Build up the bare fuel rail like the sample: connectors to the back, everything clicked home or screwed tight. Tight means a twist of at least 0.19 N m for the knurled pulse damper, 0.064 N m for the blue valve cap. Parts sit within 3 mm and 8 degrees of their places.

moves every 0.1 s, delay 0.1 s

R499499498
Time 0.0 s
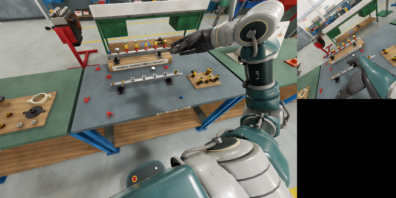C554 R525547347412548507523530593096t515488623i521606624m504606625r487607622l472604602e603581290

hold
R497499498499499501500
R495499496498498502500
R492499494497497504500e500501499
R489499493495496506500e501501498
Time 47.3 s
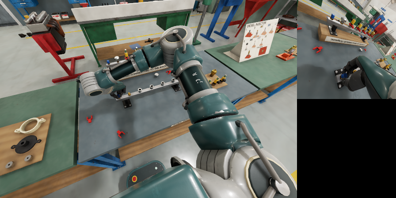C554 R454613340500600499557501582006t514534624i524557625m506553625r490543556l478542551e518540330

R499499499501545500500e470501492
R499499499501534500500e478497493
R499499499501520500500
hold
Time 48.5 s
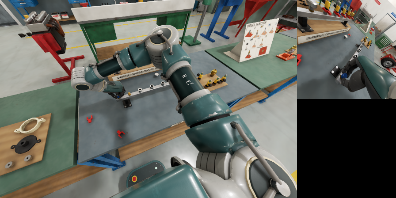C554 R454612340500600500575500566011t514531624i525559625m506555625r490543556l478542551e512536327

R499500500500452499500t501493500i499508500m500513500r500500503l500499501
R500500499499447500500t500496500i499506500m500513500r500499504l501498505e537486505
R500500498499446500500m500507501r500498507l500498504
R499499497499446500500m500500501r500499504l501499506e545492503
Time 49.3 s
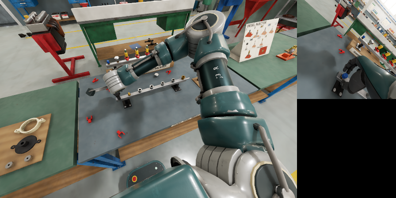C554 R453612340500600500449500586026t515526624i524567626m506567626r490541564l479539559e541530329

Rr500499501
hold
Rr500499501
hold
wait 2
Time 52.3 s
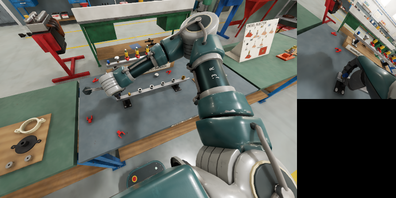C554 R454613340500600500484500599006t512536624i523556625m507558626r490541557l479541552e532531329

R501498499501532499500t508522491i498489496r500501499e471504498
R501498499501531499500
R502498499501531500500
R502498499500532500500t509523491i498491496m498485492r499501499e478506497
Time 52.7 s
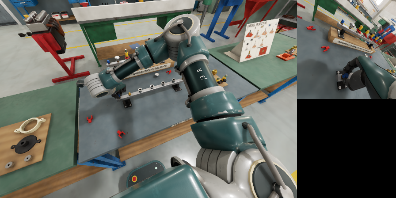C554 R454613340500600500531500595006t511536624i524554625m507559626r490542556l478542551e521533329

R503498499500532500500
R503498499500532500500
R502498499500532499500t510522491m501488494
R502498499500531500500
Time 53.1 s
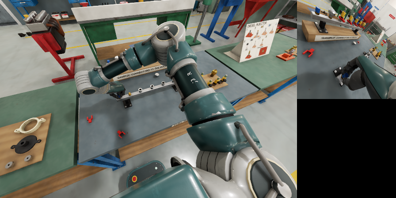C554 R454613340500600500571500570003t510537623i525555625m504554624r489543556l478542551e513537327

R501498499501525500500t512523491i496488495m501493497e488506497
R500498499501518500500e489499496
R500498500500510500500i495487494m500496498
hold
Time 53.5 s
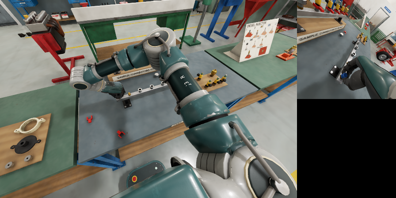C554 R454613339500600500590500543002t510537623i525556625m506551623r489543556l478542551e508538326

Rt514522491i496485494
hold
Rt510517494i498488496m500499500
R499498502500498501500t503506498i498496498m500501500
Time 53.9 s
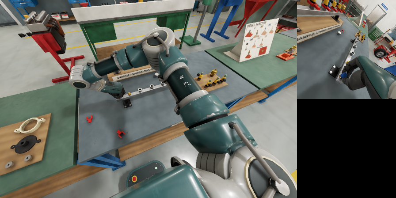C554 R455613339501600499591500542001t512537624i525558626m506549622r489543556l478542551e508539327

R499499502500495501500t499500500i498500500m500502501
R499499501500493500500t499499500i499501500m500503501
R499498501500490500500t500499500i499502500m500504501
R499499501500483500500t501498500i499502500m500505501
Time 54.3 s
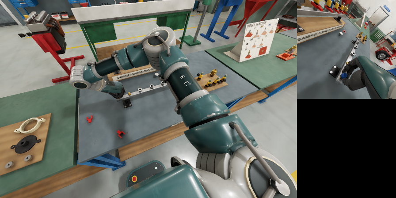C554 R454613339501600499588500548005t510535624i524560626m506550622r489543556l478542551e509538327

R499499501500476500500t502495499i499505499m501510501r500499501l500499501e510488501
R499500501500466500500t504491500i500507499m501516502r500499502l500500503
R499500499500456500500t505491500i501505500m500516502r500498506l501498505
R500501498499452500500t503496501m500507502r500499504l500499503e532488505
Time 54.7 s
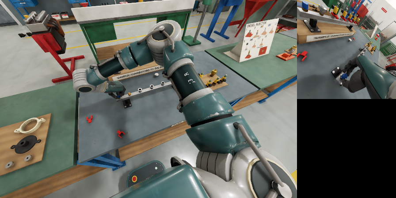C554 R454613340501600500560500580022t513528624i523566625m507564624r490541558l478541553e517533328

R500500498499453500500t501500500m500500501r501498504l501498504
R500500498499461500500r501499503
R499499498500472500500t500502500r500499503l501499503e522495501
R498500498500485500500
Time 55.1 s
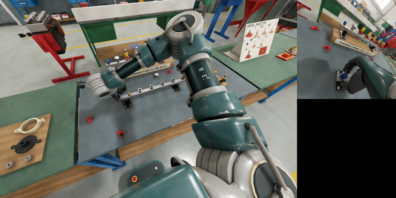C554 R454613340501600500502500600026t515526624i524567626m507567625r491539563l479539558e528529329

Rr500500502
Rr500501501l500500501
Rr500501501
Rt500502500i500496500m500497500r500501501
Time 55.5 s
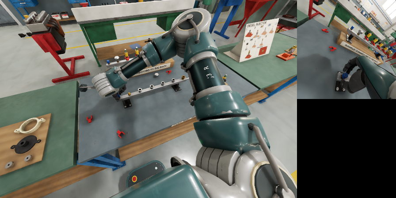C554 R454613340501600500493500600025t515527624i524567626m507567625r490540565l479539560e530529329

Rt500504500i500494500m500495500
R500499499500501500500t500504500i500494500m500495500
R500499499500502500500t500504500i500494500m500495500
Rt500503500i500494500m500495500
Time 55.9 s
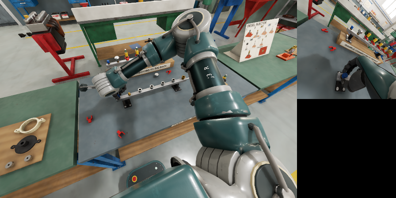C554 R454612340500600500495500600014t515531624i524560626m507561625r490540566l479539560e530529329

R499500498500501500500t500503500i500493499m500495500
R499500498500501500500t500504500i500499499m500495500
R499500498500501500500t500501500i499497499m500499500
R499500498500501500500t501509498i498492498m499496498r500500499l500500499
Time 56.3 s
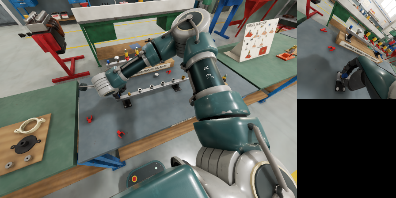C554 R454613340500600500496500600010t515533625i524558626m507557626r490540566l479539560e529529329

R499500498500501500500t502516494i498488496m499493495r500500497l501500497
R500500498500502500500t502518493i498488495m499491495
Rt502515495i498489496m500493497r500500497l501501497
R500499498501501500500r500500497l501500497
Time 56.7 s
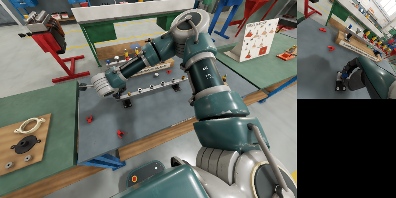C554 R454613340500600499499501600006t515535624i525557626m506556624r490540563l479539557e529529329

R499499499501501500500r500500497l500500498
R499499499500502500500m499494497r500500497l500500498
R499499498500507500500
R499499498500513500500r500501497l500501498
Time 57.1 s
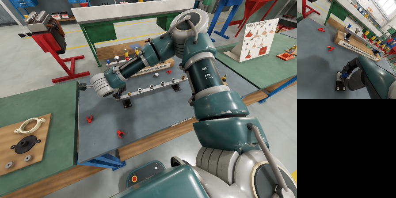C554 R454613340500600500504500600006t514535624i525556626m506556625r491540559l479539554e527530329

R500499499500521500500
R500499499501527500500t504516494i496489496l500501498e479505498
R500499499501530500500t505515494i496490496r499501499
R500499499500530500500t506515495l500501499
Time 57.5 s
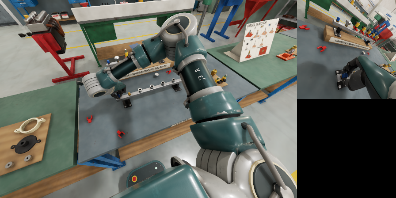C554 R454613340500600500540500592006t512535624i524556626m506556625r490541557l479541552e520532328

R501499499500530500500r499501499e480508497
R501498498501530500500
R500498498501530499500t508517494r500501499
R500499498500529500500t509519493i498489495m500493497
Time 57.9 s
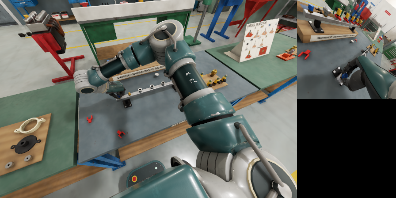C554 R454613340500600500576500565006t510535623i524556626m506555624r490542556l478541551e512536327

R500498498500524500500t511521492i497487495m500492497
R500498499500517500500t511518493i497487495m500496498
R499498499500509500500t511520492i496486494m500496497r500501500
Rt512521491i496485493m500495497
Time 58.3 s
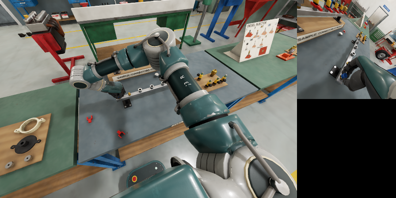C554 R455613339500600499590500543003t510536623i525556626m506553623r490543556l478541551e509539327

R500498499500501500500t513521492
hold
Rt511516494i497488495m499496498
Rt504506499i499496499m500499500
R499498499500499500500t500499500i500501500m500501500
Ri500502500m500501500e499497499
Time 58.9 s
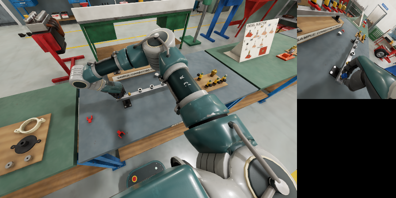C554 R454613339500600499590500543005t509535623i525557626m506554624r490543556l478541551e509539326

R500498499500499500500t501499500i500502500m500502500
R500495499500499500500t501498500i500502500m500502500
R501490500501498500500t502495500i499507500m500507500r500499501l500499501
R506483503502494501500t504488501i499512500m500513501r500500503l501498503
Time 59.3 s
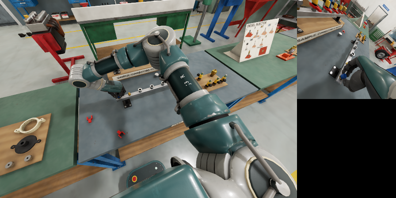C554 R455610340500600500589500545013t509532623i524561626m506558624r490543556l478541551e509537326

R513477507504488502500t505482500i499515499m500517501r500498505l500498505
R525478513507481503500t504482501i500516500m500519501r500499503
R536484518511475503500t502485500i500515500m500517500r500497504l500500502e553476504
R546493521514470502500t501493500r500498504l501500502e564480502
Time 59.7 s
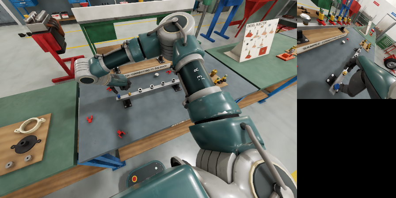C554 R465602346495599510574497567055t515511624i524581626m506581625r490541561l478539556e526528328

R550501522516468501500e571489499
R549506524515468498500m500501500r500500502l500500502e574503496
R546508526513469495500l500500502e578522492
R541509531510470492500r500501501e578531486
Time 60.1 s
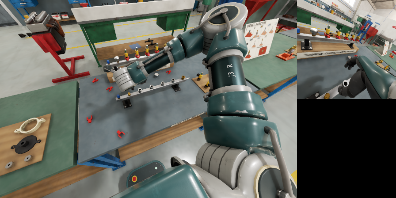C554 R485604358488595528535478591062t515509624i524585626m506585625r490539565l478539558e557529326

R538508537507472489500r500501501e571531480
R534507543503473488500e560525476
R531507548498474488500e543516478
R528507551494475489500e527509484
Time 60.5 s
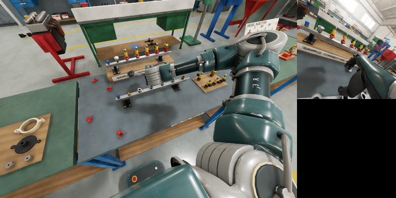C554 R501607377493596527491472596062t515508624i524585626m506585625r490540566l478539559e582539317

R526506551491476490500e511502493
R522506544491479493500e499495500
R517506535492483496500e491493505
R514506530493485497500e486494508
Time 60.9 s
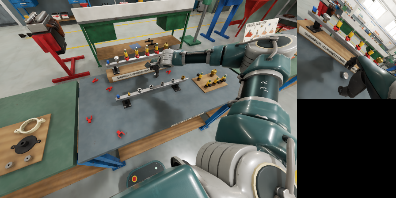C554 R511611395497599512459488590062t515509624i524585626m506585625r490540566l478539559e583537316

R513507528494486497500e485504510
R512510526494485497500e487520511
R511514522494484498500e488531511
R508516514496487499500e490531509
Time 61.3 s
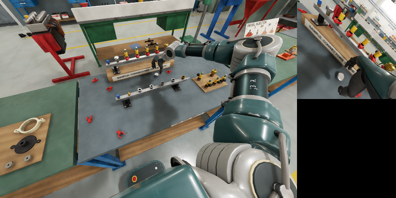C554 R517616406500600502440498580062t515509624i524585626m506585625r490540566l478539559e577544321

R504515507498491500500
R501509502499495500500
R500504499
hold
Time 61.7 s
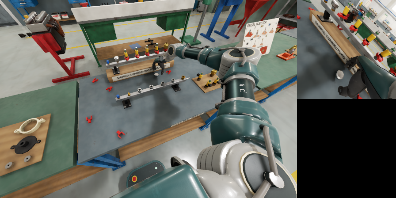C554 R519621408500600500433500574062t515509624i524585626m506585625r490540566l478539559e575550322

hold
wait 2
R499499498500499500500
hold
hold
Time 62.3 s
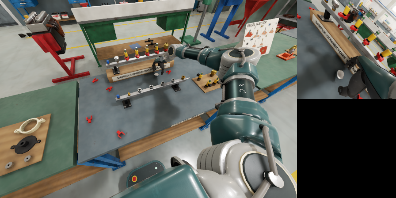C554 R519621408500600500433500574062t515509624i524585626m506585625r490540566l478539559e575550322

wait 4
R499498498
hold
hold
hold
R497504500t500506500i500495500m500495500
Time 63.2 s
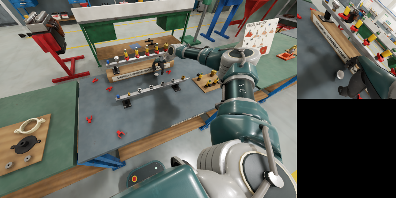C554 R519621408500600500433500574062t515509624i524585626m506585625r490540566l478539559e575550322

R494509501501499499500
R492515501501498499500t500506500i500495500m500495500
R493518501500498500500t500504500i500495500m500495500
R496515500t500504500i500495500m500495500
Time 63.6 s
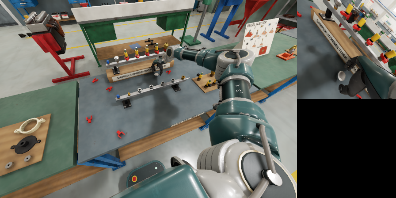C554 R517626409501600500431500573050t515515624i524580626m506580625r490540566l478539559e571554324

R498508499t500503500i500495500m500495500
Rt500504500i500495500m500496500
R499500498501501500500i500494500m500496500
Rt500503500i500494500m500496500
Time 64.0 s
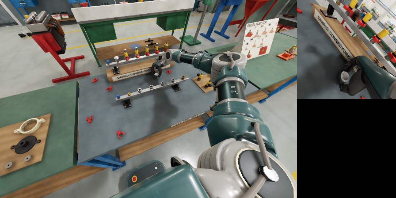C554 R516630409500600500431500572039t515519624i524573626m506573625r490540566l478539559e571555324

R500499498500501500500t500503500i500494500m500496500
R500498498500502500500t500504500i500494499m500496500
Ri500494500m500496500
Rt500499500i500499500m500496500
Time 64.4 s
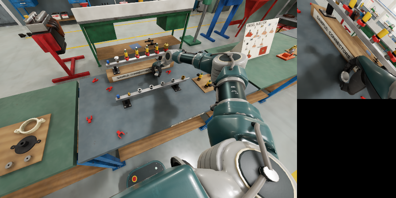C554 R516630409500600500433500574031t515522624i524566625m506568625r490540566l478539559e571555324

R499499498500501500500m500496500
Rm500495500
Rt500506499i499496499m500499499
Rt501517497i499492498m500495498r500500498l500500498
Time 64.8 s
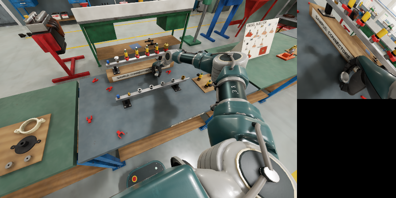C554 R516630409500600500433500575030t515520624i524566626m506564625r490540566l478539559e571555324

Rt501523495i499489497m500493497r500500497l501500497
Rt501520495m500492497r500500497
R499496497501499499500t502520495i498488497m500490496r500500497l501501497
R498492495501496499500r500500497
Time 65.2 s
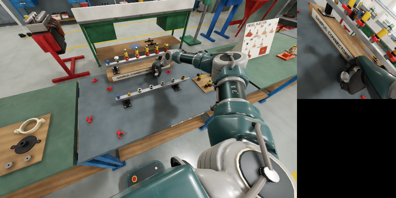C554 R516630409500600500433500574026t515523624i524565625m506565625r490540563l479539556e571554324

R495486491504489500500r500500497l500501498
R491482485507481500500r500500497l500500498e511497495
R486481478511473499500
R482481473514468499500t502522494i498488496r500501498l500501498
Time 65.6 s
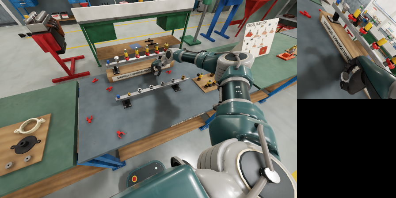C554 R513624405500600508419495559026t515523624i524564626m506564625r490540559l479540553e576553321

R481485470516467498500t502524493i498487496m499489496
R481486469518467497500t503527492i498485495m499488495r499501498
R481487469518466495500t503528491m499487495l500501499
R480487469517466494500r500501499e507500495
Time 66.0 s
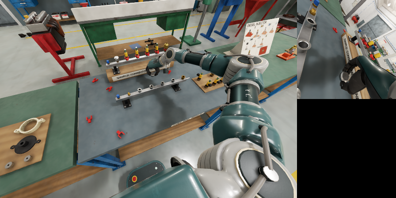C554 R505617394495594533401491511026t515523624i524564626m506564625r490541557l478541552e583555317

R480488468515466492500e502496499
R479487468514466490500
R479485468510465488500i497484494r499501499
R479484469507465486500
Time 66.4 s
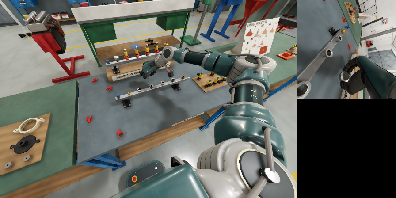C554 R496610382486586548408507461026t515524624i525564626m505564625r490542556l478542551e582552318

R479485470503465485500
R478485471498466484500e466485518
R478484472494466483500
R479484473492466483500
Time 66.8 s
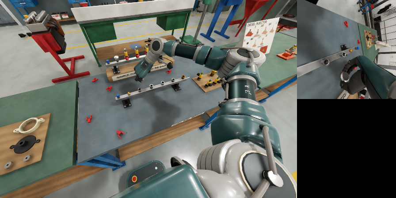C554 R486605369481589542444525421026t515523624i524564625m505564625r490543556l478542551e569547325

R479486474490467483500
R479487475489467484500
R478490475488467485500e440492510
R478493475488467486500
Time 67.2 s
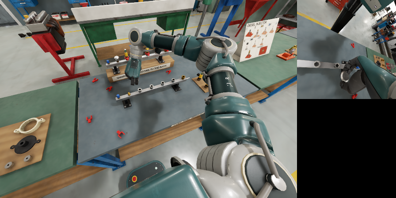C554 R478600357486597519495519402026t515523624i524564625m505564625r490543556l478542551e546543331

R480499477490469488500
R484506480492472490500e453501499
R490509486495479493500e466495497
R494509492497486496500e478498497
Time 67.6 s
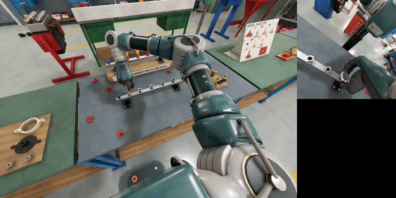C554 R471601348497600502541503409026t515523624i524564625m505564625r490543556l478542551e528543331

R498508496498493498500
R499505498499497499500
R499502499
R499501498501500500500t502525492i497486495m500489495r500501500
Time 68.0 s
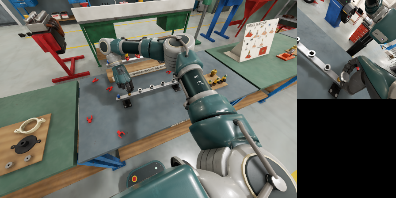C554 R470604347500600499550499413026t515523624i524564625m505564625r490543556l478542551e524544331

R499501498t501520495i498489497m501492497
R500501499
hold
hold
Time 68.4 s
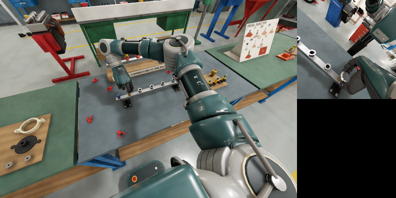C554 R470605347500600500549500413026t515523624i524564626m507564625r490543556l478542551e524544331

hold
R499502497500500499500
R498505496501500498500
R497507496
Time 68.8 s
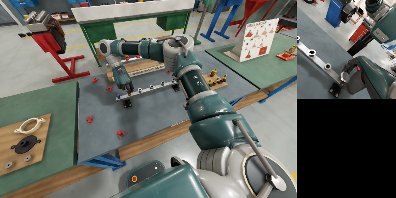C554 R470606346501600500549500413026t515523624i524564626m507564625r490543556l478542551e524545331

R498508497
R499507498
R499504499500502500500
R499502499501512500500t503520495i497488496m499491496
